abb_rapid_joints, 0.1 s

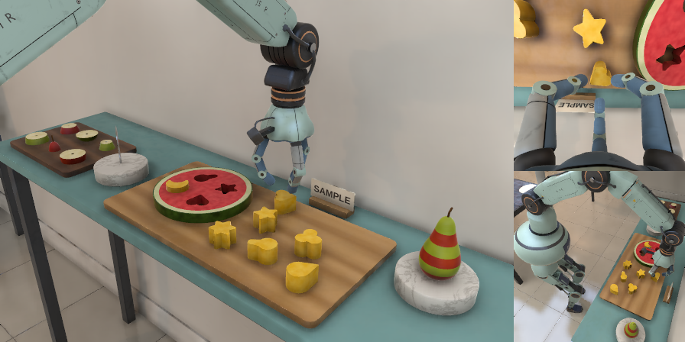R joints 22 50 68 4 55 -62, 567 -242 80, 0 0 -100, 80 60 0, 40, tips 0 -28 146, 24 14 146, -24 15 146. Torso joints 279. Base. Camera -213 -426 489, 86 27 -44, 29 -96 0
MoveAbsJ [22.5,49.8,67.9,3.7,55.4,-61.6], vmax, fine, tool0;
g_MoveTo 40.2;
Set_thumb [0.0,-28.2,146.3];
Set_index [23.9,14.1,146.0];
Set_middle [-24.3,14.6,146.3];
Set_torso [279.0];
Set_base [0.0,0.0,0.0];

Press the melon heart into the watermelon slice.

MoveAbsJ [22.3,51.2,68.0,3.8,53.8,-62.4], vmax, fine, tool0;
g_MoveTo 40.7;
Set_thumb [0.0,-28.3,146.3];
Set_index [24.8,14.7,146.1];
Set_middle [-24.4,14.6,146.2];
Set_base [-0.1,0.0,0.0];
